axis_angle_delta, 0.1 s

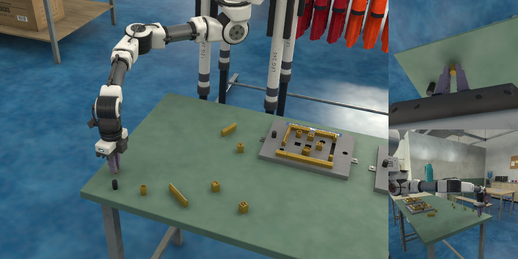R 842 -168 25, 0 -1 -100, -100 2 0, 13. Base. Camera 1741 478 927, -76 -31 -57, -39 92 1

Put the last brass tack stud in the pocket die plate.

position: 0.0 0.0 1.0; gripper: 0.0
base: 0.0 0.0 0.0
